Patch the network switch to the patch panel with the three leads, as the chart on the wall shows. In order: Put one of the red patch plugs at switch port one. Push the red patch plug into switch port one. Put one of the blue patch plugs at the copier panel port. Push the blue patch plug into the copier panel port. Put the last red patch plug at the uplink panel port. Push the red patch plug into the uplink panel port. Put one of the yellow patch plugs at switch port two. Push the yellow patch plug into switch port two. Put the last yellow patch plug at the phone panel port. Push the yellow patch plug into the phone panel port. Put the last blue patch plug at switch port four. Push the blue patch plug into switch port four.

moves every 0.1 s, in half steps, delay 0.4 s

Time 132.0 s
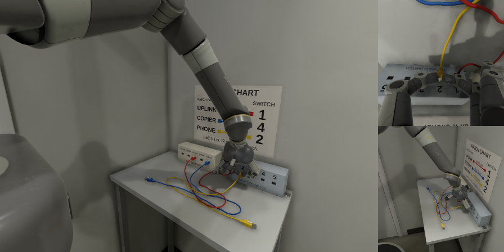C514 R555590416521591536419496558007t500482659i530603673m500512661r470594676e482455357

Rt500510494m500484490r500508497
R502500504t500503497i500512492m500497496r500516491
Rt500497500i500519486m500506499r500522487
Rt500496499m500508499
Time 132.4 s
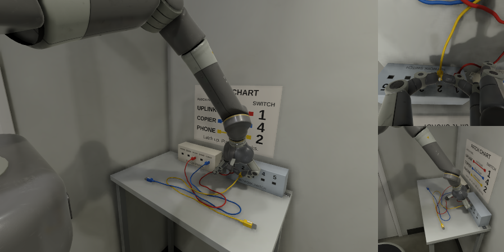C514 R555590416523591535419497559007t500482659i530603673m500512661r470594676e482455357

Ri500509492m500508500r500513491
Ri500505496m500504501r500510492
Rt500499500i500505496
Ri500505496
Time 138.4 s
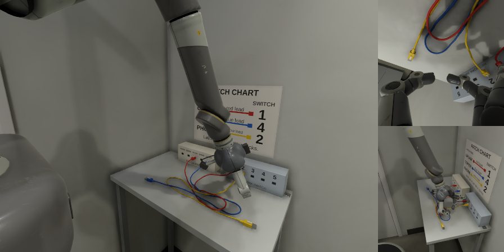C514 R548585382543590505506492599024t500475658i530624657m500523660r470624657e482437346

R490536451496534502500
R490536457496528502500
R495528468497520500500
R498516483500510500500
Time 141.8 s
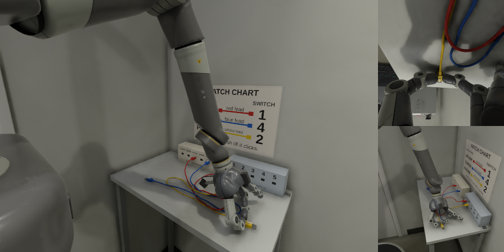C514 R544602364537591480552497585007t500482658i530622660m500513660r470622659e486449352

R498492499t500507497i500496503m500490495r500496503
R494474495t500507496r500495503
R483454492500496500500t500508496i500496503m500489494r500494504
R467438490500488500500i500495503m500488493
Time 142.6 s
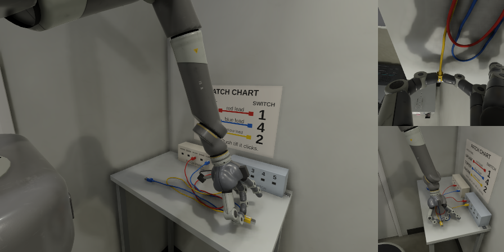C514 R542594363538591482550496587007t500482658i530613666m500512661r470609669e483444350

R461484566499466502500t500510494i500493504m500485491r500496502
R457492578499466502500t500511494m500484491r500499500e481496505
R452498584500468500500i500496502r500499500e480504512
R450500588500468500500i500497501r500498501e481508515
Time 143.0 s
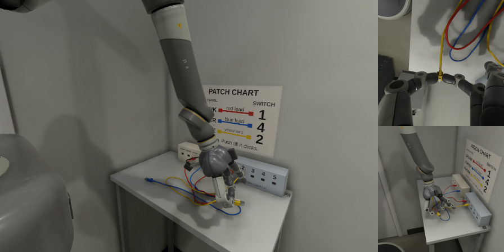C514 R533583367541591490530496595007t500482659i530605672m500512661r470602673e474432345

R451500589500468500500t500509495m500486492r500497501e482510514
R451500589500468500500t500510494i500497501m500485491r500497501e485512513
R450500588500468500500i500497501m500484490e488512516
R450498588500468500500r500498501e491514515
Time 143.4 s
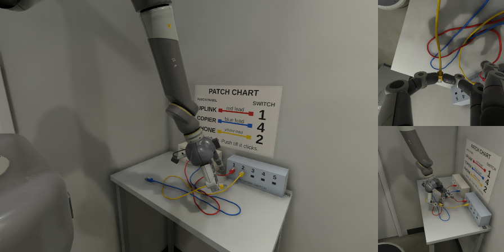C514 R523582385542591501505497600007t500482659i530599675m500513661r470599675e469431347

R451498589503468500500e493516515
R451500589503468500500e496518515
R451500586502468501500e498522516
R450500588500468500500e501524516
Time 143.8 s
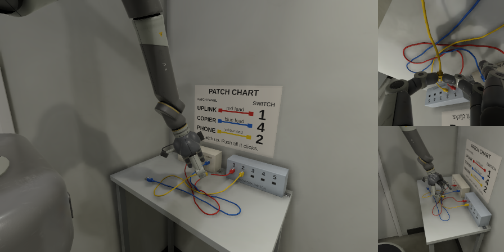C514 R511582405541591510480498598007t500482659i530595676m500513661r470596676e466434350

R451500589500468500500e505528516
R452498587502468501500
R452500584502468501500
R455504581502468501500
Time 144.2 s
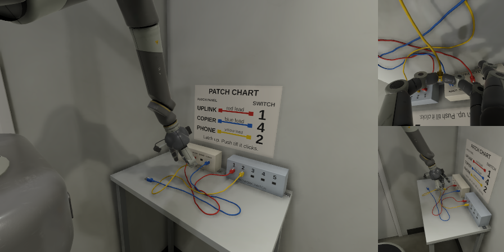C514 R500582425537591520456498590007t500482659i530595676m500513661r470594677e465438353

R459512575502466501500
R465522564503468500500
R478526548503474500500
R489524534502482501500
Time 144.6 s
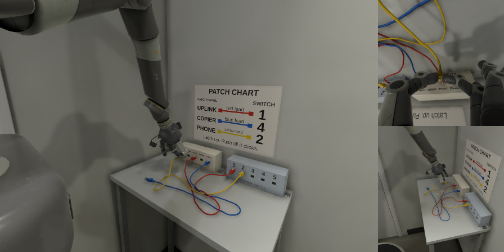C514 R489582444531591528436498576007t500482659i530595676m500513661r470594677e466445358

R502520524502490501500
R510520520
R506514515t500509494m500486492
R504506505t500506496i500499501m500491495r500499500
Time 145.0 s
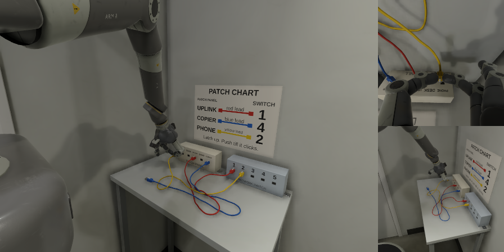C514 R482587458524591534420498561007t500482659i530595676m500513661r470594677e469455362

Rt500505497m500492496
R501500498i500499500
Rr500501500
R502500507t500507496i500501499m500490495
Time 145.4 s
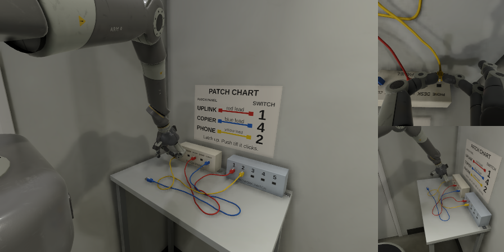C514 R483591462522591535419498558007t500482659i530595676m500513661r470594677e471461364

R509500515497502500500
R514502518496502502500i500501500m500490494
R517500521
R515498517
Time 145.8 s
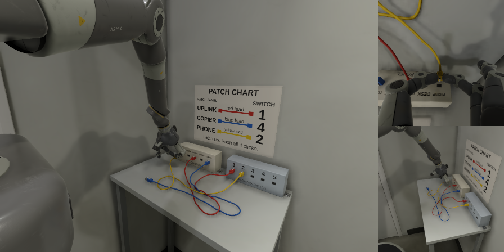C514 R483591462522591535419498558007t500482659i530593677m500513661r470594677e471462364

R509498512
R507500508
R506502505
R506500505
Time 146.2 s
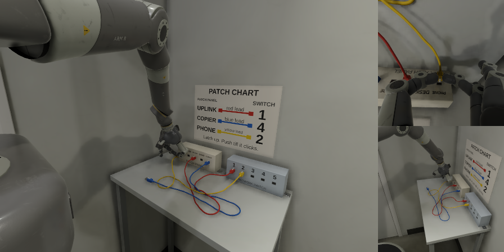C514 R486591466522592533419498559007t500482659i530595676m500513661r470594677e473466365

R505498506500500497500t500508495m500489494
R505498506t500509494m500487492
R505498509500500497500t500510494m500485491
R507498508500500500500t500512493m500483490
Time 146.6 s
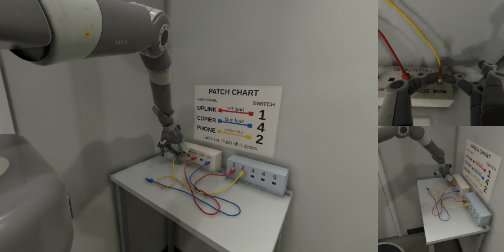C514 R487591467522592533419498559007t500482659i530595676m500513661r470594677e474469365

R505498506504500505500t500513492m500481488
R507498508505500506500t500514491m500479487
R508498509502500501500
R507498511500500497500
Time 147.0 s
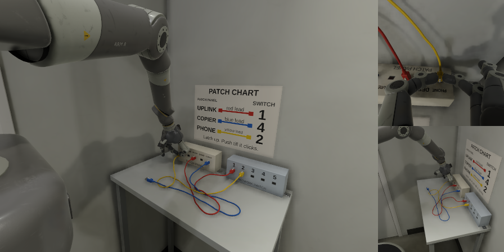C514 R488591468523592532419500559007t500482659i530595676m500513661r470594677e473470366

hold
hold
hold
R505500506t500507496m500489494
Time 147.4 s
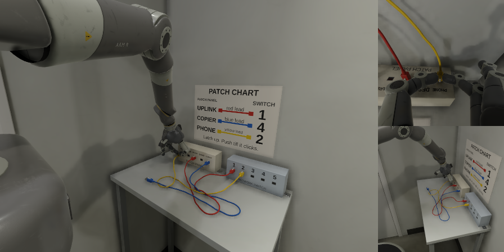C514 R488591469521592533420497559007t500482658i530595676m500513661r470594677e475470365

R505500504t500499500m500499500
R503500502t500498500m500501500
R502500501t500497500m500503500
R498502493503498502500t500496500m500505500
R493506487506498505500t500496500i500509496m500507500r500509496
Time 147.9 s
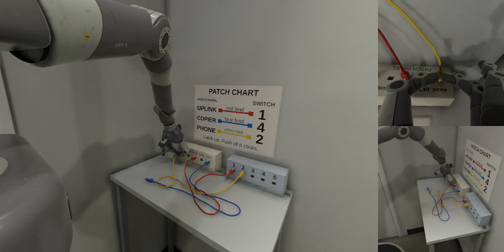C514 R488591469522592533420497560007t500482658i530595676m500513661r470594677e474470365

R492510484511500509500t500498500i500518490m500505500r500517491
R493512487514500511500i500523486r500522486
R495510491513500510500i500519487r500518487
R499506494509500507500i500513490r500512491
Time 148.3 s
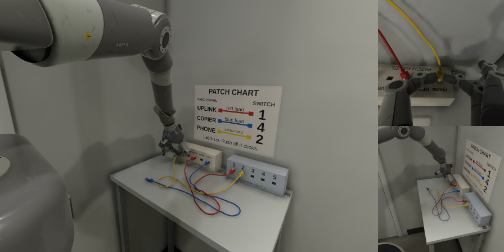C514 R488591469521592534419496559012t500480658i530595676m500515661r470594677e475469365

R500504497i500507494m500500499r500509493
R500502497502500501500i500504496
Rt500501500r500503497
Ri500502499
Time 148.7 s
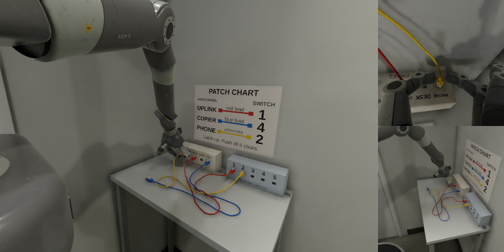C514 R486593466515589542420486558018t500478658i530617664m500520661r470615665e477465363

Rt500505499m500496500r500501499
Rm500495500
R500500500500498500500t500505499
R499500502t500504500m500496500
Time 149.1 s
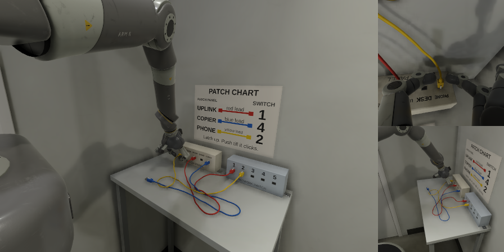C514 R486594466513589545420483558018t500478658i530623658m500519660r470624658e478465363

R498500503t500500499m500498499
R499500504t500503498i500496503m500493497r500496504
R504500505t500500499i500499500m500498499r500499500
R507498508t500503499i500496503m500495498r500496503
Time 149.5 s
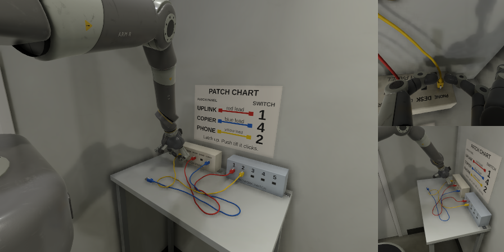C514 R486594466513589545420483557010t500482658i530625657m500515660r470625657e478465362

R508496509t500503499i500493506m500496498r500493506
R509496512r500492506
R511494516i500492506m500496499r500492506
R512494517t500502500i500492506m500497499r500492506
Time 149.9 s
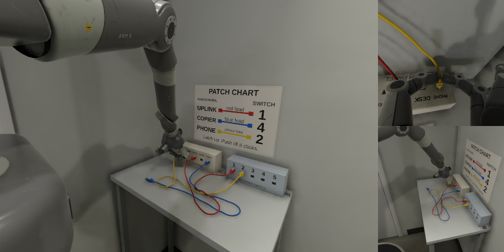C514 R486594467513589545420483557003t500484657i530622659m500511658r470623659e478466363

R512494517i500492505m500498500r500492505
R510494513i500492505r500492505
Ri500493504m500499500
Rt500501500r500496502
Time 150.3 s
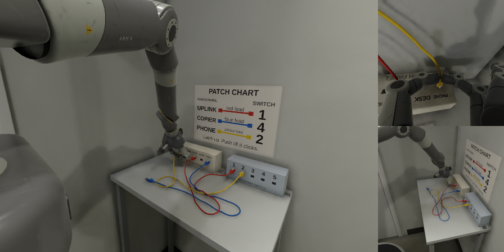C514 R487594467513589544420483558002t500485656i530615665m500510658r470614665e479467363

Rt500501501i500501500r500501500
R510494510i500503498m500500501r500503498
R507492508t500498501i500507495m500503501r500507496
R503490502t500494501i500513491m500508501r500513491
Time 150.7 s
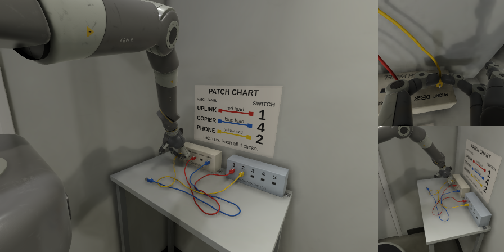C514 R487594468513589544420483558002t500485656i530606671m500510658r470606671e480468363

R501486498t500491501i500515489m500511501r500515488
R499482494t500491501i500512491m500510501r500513490
R495468491t500492501i500507494
R488458486500496500500t500497500e505460484
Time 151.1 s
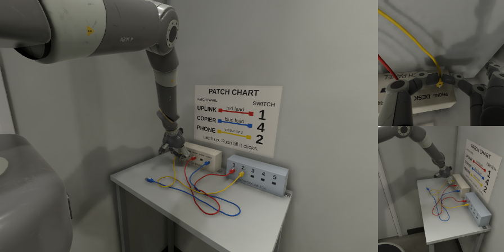C514 R487593468513589544420483558004t500484657i530609669m500511659r470610669e479467363

R486466479504486498500i500502498e510458480
R487484475508474496500
R485496471509468495500
R480500467509468495500
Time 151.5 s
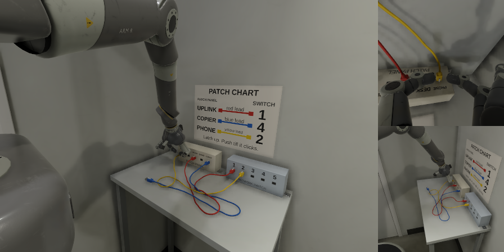C514 R486587467513588545420483557023t500475658i530623658m500522660r470625657e479463361

R480502467508466493500
R482502468508466493500
R485502468508468493500
R485500471507468491500
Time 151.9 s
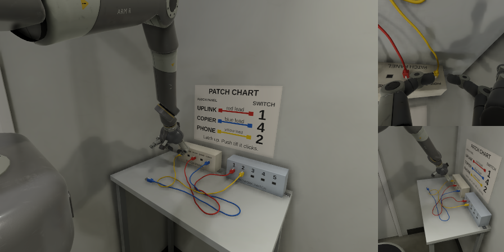C514 R483584461506585552409483539024t500475657i530624657m500523660r470625657e480454358

R487502472506466489500
R487502472505466491500
R487502472502468491500
R485502471502468491500e498494496
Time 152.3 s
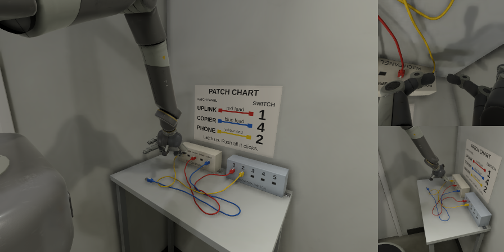C514 R479584454496581558402487513024t500475658i530624657m500523660r470625657e468447358

R483502469501466493500
R483502469499466492500
R485500473497466490500
R484500472496466492500
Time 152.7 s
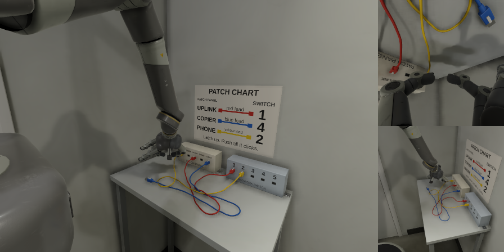C514 R475584448488580558401494487024t500475658i530624657m500523660r470625657e465445358

R484502472495466494500
R485502471492466494500
R485502471492466494500
R484502472491466495500
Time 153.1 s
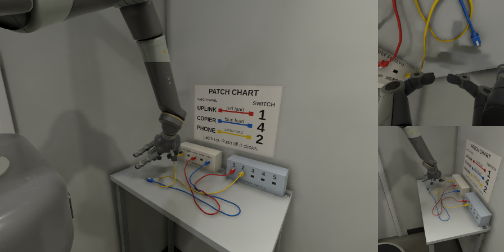C514 R471585441478582553408501461024t500475658i530624657m500523660r470625657e465444357

R484508472490468497500
R485514471490468497500
R483526464490466497500
R478534460491468498500
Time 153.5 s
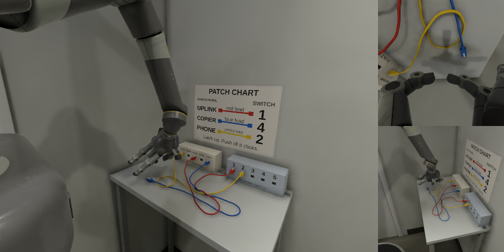C514 R468585434470586542422503438024t500475658i530624657m500523660r470625657e464443357

R481534465491474498500
R486524476493482499500
R493514487497490500500
hold
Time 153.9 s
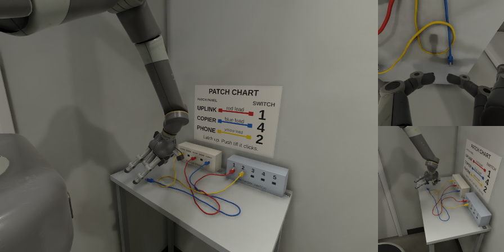C514 R464590426463589527440500420024t500475658i530624657m500523660r470625657e461446359

hold
hold
R499510502
R498520503498500499500
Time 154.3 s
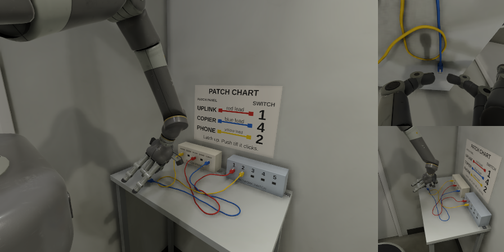C514 R461594421461590519450497413024t500475658i530624657m500523660r470625657e460450361

R499526502
R499524502500498500500
R500520500
R501516498
